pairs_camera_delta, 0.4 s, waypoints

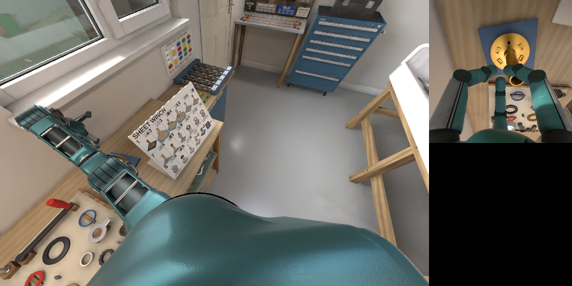R -536 21 623, 0 57 82, 64 64 -44, 13, tips 0 -15 153, 13 7 152, -13 7 152. Base. Camera 705, 0 -56 -83

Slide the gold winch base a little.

position x=+0 y=+23 z=+33 grip=+1 thumb thumb_x=+0 thumb_y=+0 thumb_z=+0 index index_x=+0 index_y=+0 index_z=+0 middle middle_x=+1 middle_y=+0 middle_z=+0 | base forward=+0 left=+0 turn_left=+0.0
